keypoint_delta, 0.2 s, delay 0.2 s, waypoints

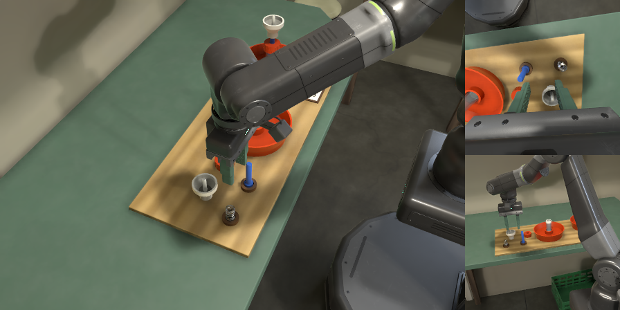R -7 610 508, 0 100 0, -46 1 -89, 42. Camera 721, -1 75 66, 100 2 0

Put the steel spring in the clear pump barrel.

R490534455499501500499501500
